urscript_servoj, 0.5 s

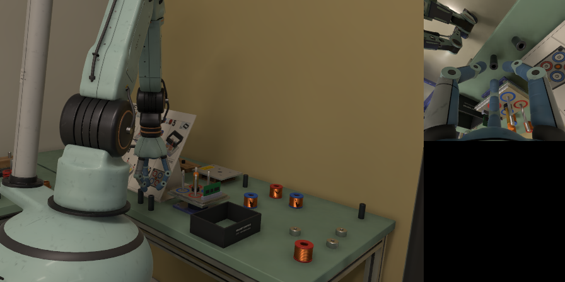R joints -33 16 139 -14 19 36, 249 178 78, 1 1 -100, 98 18 1, 32, tips 0 -24 147, 21 12 146, -21 12 147. Torso joints 268. Base. Camera -478 -728 472, 72 66 -22, 68 -73 5
servoj([-0.5779, 0.2729, 2.4179, -0.2426, 0.3291, 0.6225])
rq_move(197)
set_thumb([0.000, -0.024, 0.147])
set_index([0.021, 0.012, 0.146])
set_middle([-0.021, 0.012, 0.147])
set_torso([0.268])
set_base([0.000, 0.000, 0.0000])

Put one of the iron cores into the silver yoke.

servoj([-0.5554, 0.3732, 2.4206, -0.3368, 0.2274, 0.6994])
set_index([0.020, 0.012, 0.146])
set_middle([-0.021, 0.012, 0.146])
